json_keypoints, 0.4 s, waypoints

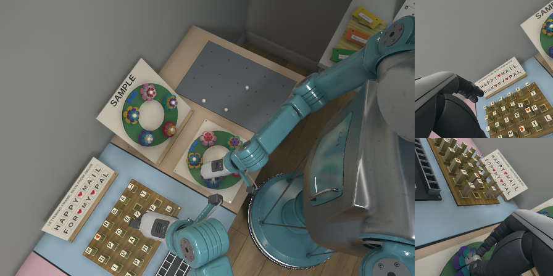R 408 50 47, 0 0 -100, 97 26 0, 2, tips 15 35 125, 16 60 126, 6 44 71. L 473 250 303, 0 0 -100, -100 0 0, 96, tips 15 12 123, 21 -106 124, 4 -106 125. Base. Camera 344 286 1092, 11 -33 -94, -97 -25 -2
{"right": {"points": [407.7, 50.3, 167.2, 397.2, 47.6, 47.2, 418.1, 53.2, 47.2], "thumb": [15.4, 35.0, 124.6], "index": [16.2, 59.8, 126.0], "middle": [6.2, 43.6, 70.6]}, "left": {"points": [473.0, 250.0, 423.2, 414.9, 250.0, 303.3, 530.9, 250.1, 303.2], "thumb": [15.2, 12.0, 123.1], "index": [21.2, -105.7, 124.2], "middle": [4.1, -106.2, 125.3]}, "base": [0.0, 0.0, 0.000]}

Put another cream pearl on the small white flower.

{"right": {"points": [407.0, 49.7, 171.5, 394.3, 46.9, 51.4, 420.5, 53.7, 51.6], "thumb": [15.2, 30.8, 124.7], "index": [16.2, 63.7, 126.1], "middle": [6.1, 43.4, 71.1]}, "left": {"points": [472.9, 249.4, 423.5, 414.8, 249.4, 303.5, 530.8, 249.5, 303.4]}, "base": [0.2, 0.2, 0.000]}
